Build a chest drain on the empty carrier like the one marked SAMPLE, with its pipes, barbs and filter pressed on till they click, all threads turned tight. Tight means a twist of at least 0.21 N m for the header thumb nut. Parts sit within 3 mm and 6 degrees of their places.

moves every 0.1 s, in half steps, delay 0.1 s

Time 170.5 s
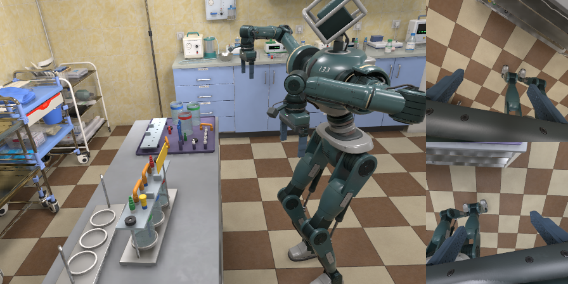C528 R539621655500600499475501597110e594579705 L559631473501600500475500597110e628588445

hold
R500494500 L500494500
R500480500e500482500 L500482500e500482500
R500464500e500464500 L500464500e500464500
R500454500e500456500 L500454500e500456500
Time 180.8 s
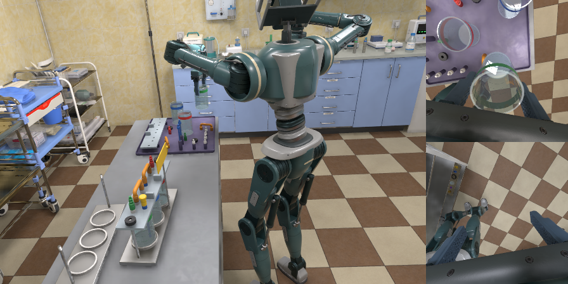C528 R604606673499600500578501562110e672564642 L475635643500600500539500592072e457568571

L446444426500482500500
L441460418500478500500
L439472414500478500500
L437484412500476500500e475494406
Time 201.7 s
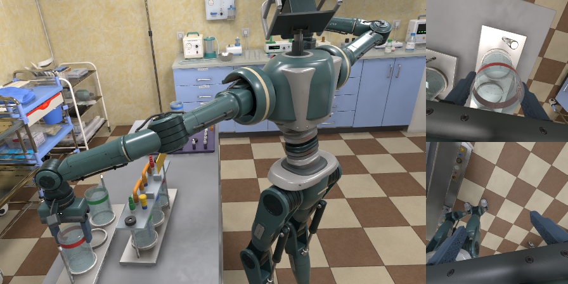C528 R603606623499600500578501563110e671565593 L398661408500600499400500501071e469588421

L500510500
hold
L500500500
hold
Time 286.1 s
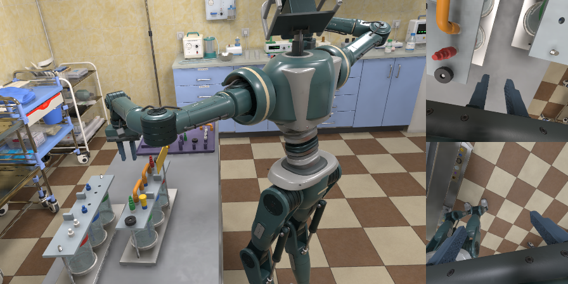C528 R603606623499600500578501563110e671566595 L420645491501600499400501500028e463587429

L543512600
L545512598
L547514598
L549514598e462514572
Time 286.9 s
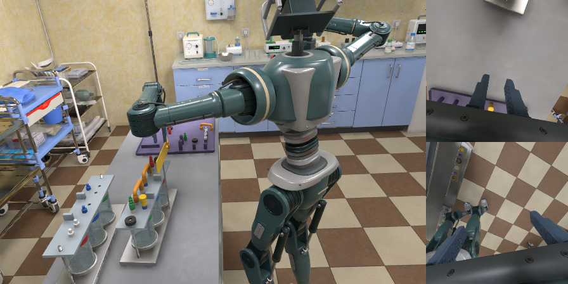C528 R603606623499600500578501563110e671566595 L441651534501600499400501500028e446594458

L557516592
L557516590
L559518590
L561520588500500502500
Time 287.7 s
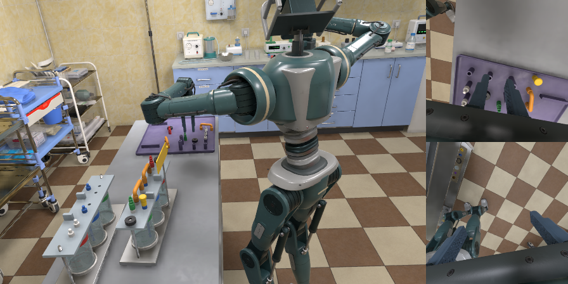C528 R603606623499600500578501563110e671566595 L469661576500600498400500500028e448603505

L565530582
L556536568
L540538548
L524532526
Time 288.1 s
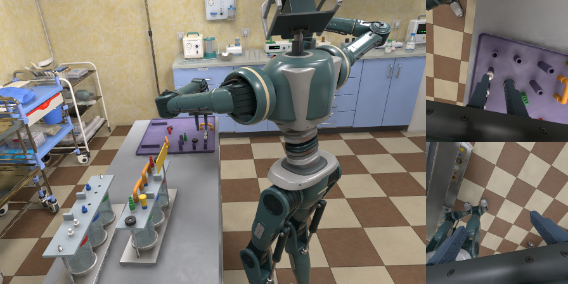C528 R603606624499600500578501563110e671566595 L480667590500600498400500500028e455606519

L510516510
L500502502
hold
hold
L498518502
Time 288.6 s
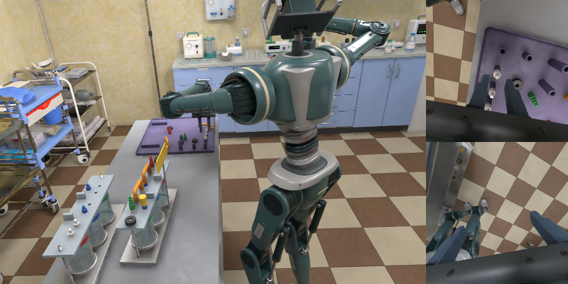C528 R603606623499600500578501563110e671566595 L482671592500600499400500500028e458608523

L498536502
L500542500
L500538500
L500522500
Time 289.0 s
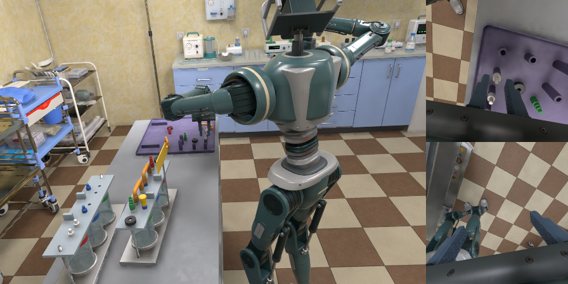C528 R603606623499600500578501563110e671566595 L482677592500600499400500500028e459611523

hold
L500500500
hold
L500500500500500500482
hold
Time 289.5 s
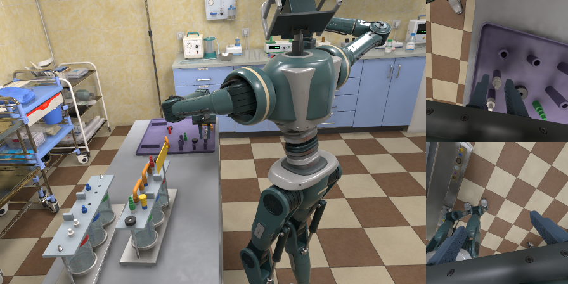C528 R603606623499600500578501563110e671566595 L482680592500600499400500500027e459612523

hold
hold
L500496500
L500480500
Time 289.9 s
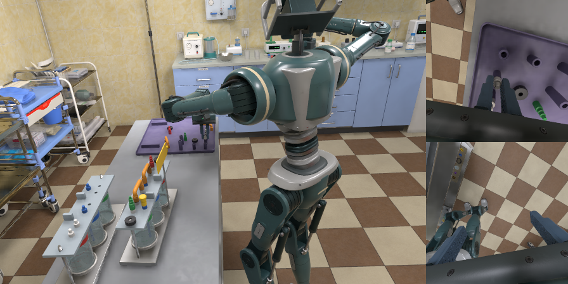C528 R603606623499600500578501563110e671566595 L482680592500600499400500500014e459612523

L500462500
L500452498
L498446496
L492434484
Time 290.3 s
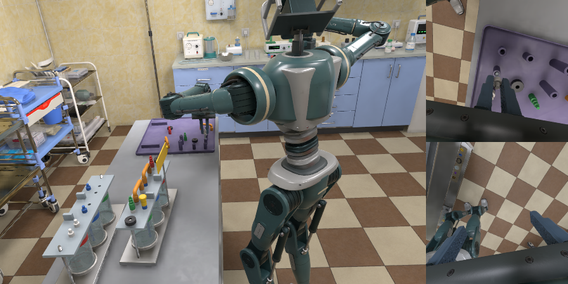C528 R603606623499600500578501563110e671566595 L482671592500600499400500500014e458609523

L482424464
L470428440
L460438424
L455450414
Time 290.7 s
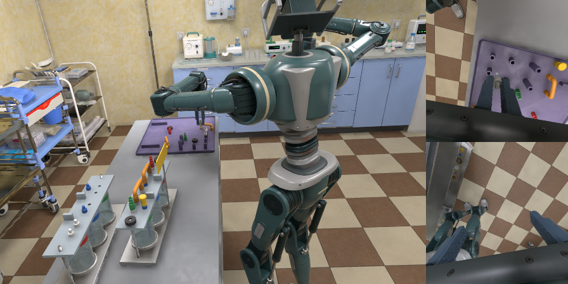C528 R603606623499600500578501563110e671566595 L477655583500600499400500500014e452602515

L453458408
L451464406
L449468404
L449474404
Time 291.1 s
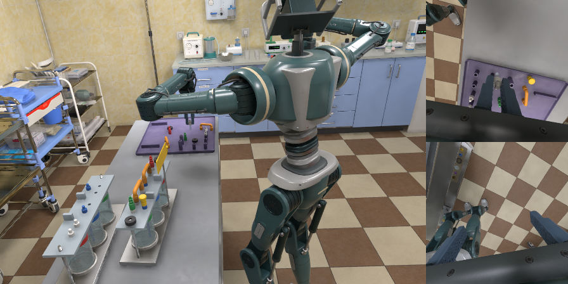C528 R603606623499600500578501563110e671566595 L465645560500600500400500500014e443596489

L449478404
L449480402
L447480402
L449482404
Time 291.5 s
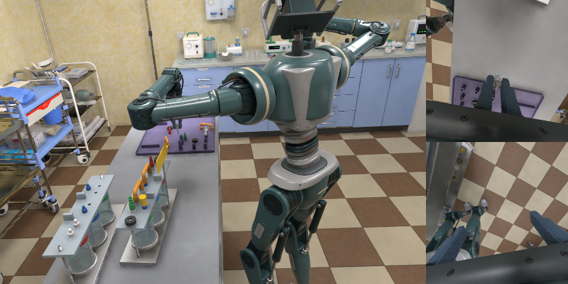C528 R603606623499600500578501563110e671566595 L455641541500600499400500500014e443594471

L449484404
L447486402
L447486402
L447486402500500500500
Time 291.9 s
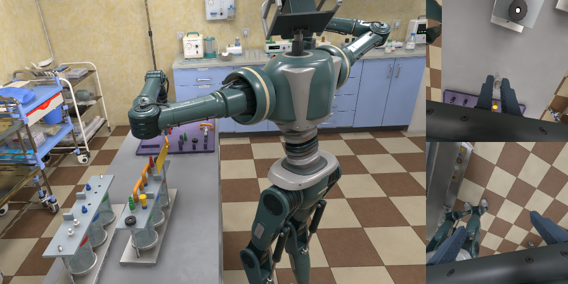C528 R603606623499600500578501563110e671566595 L444637520500600499400500500014e450591449

L449488402
L447488404
L447488404
L447490402e544494450
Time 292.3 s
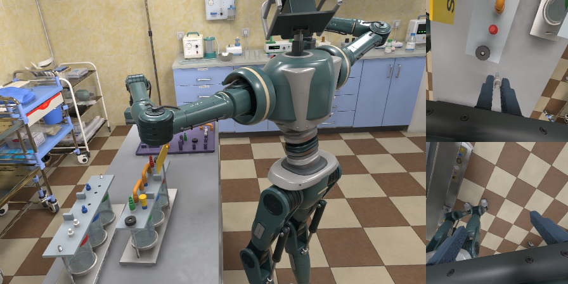C528 R603606623499600500578501563110e671566595 L432634498500600499400500500014e460587432

L447490402500500500500
L447492402
L449494402
L447496400
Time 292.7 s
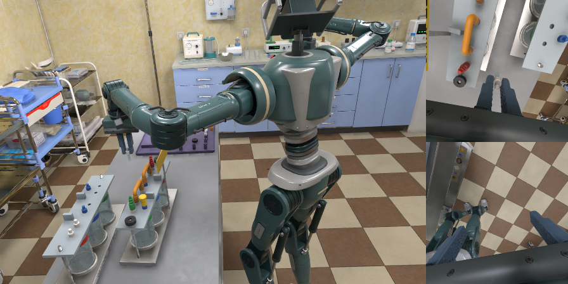C528 R603606623499600500578501563110e671566595 L420632474501600499400501500014e471585421

L447498402e518498486
L447502402e510504492
L447506402e506500496
L447516404
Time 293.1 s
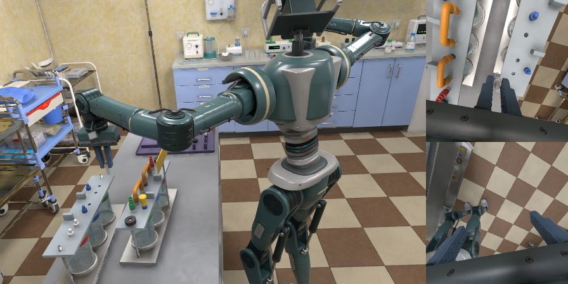C528 R603606623499600500578501563110e671566595 L410632455501600499400501500014e474585419

L451526410
L466536434
L478540462
L490526484
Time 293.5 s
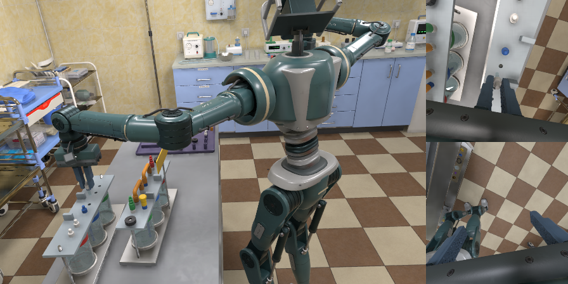C528 R603606623499600500578501563110e671566595 L401638438501600499400501500014e473585419

hold
hold
L500500502
hold
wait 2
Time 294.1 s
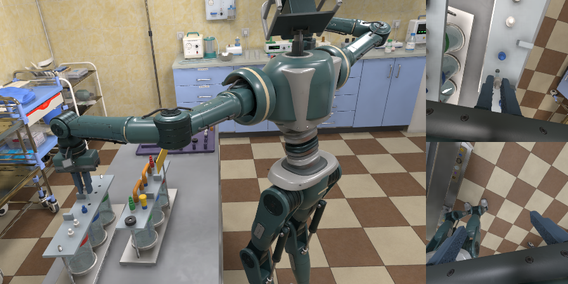C528 R603606623499600500578501563110e671566595 L400640436501600499400501500014e473585420

L500500502
hold
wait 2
L500504500
L500508500
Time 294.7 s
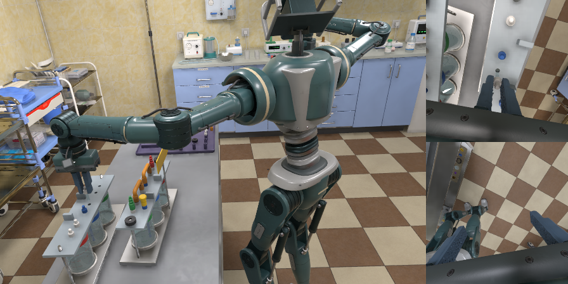C528 R603606623499600500578501563110e671566595 L400641437501600499400501500014e473585420

L498510500
L498512500
L500512500
L500510500
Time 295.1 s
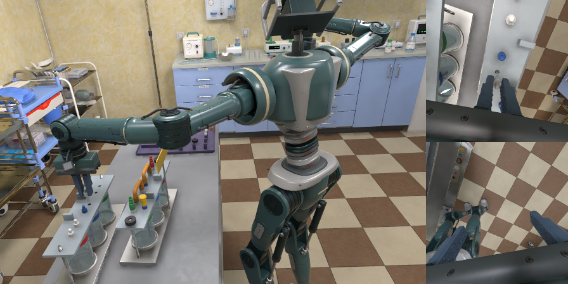C528 R603606623499600500578501563110e671566595 L400643437501600499400501500014e472585420

L500510500
L500512500
L500514500e498506500
L498496500
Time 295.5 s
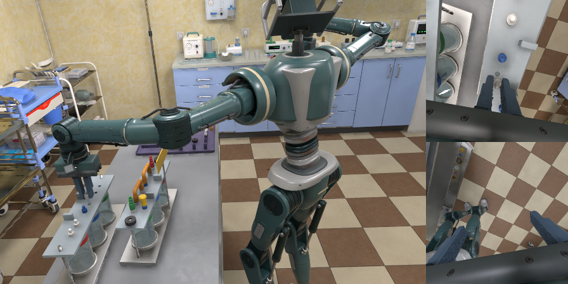C528 R603606623499600500578501563110e671566595 L400645437501600499400501500014e472585420

hold
hold
hold
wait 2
L500488502
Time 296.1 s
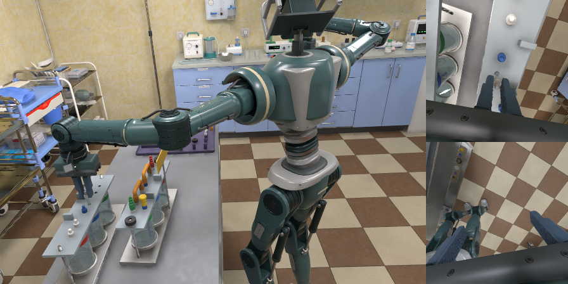C528 R603606623499600500578501563110e671566595 L400644437501600499400501500014e472585420

L500476502
L500482502
hold
hold
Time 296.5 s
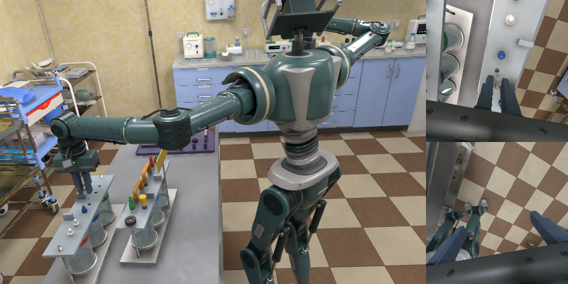C528 R603606623499600500578501563110e671566595 L400641437501600499400501500014e472585420

hold
hold
L500500498
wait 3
L500502500
L500506500
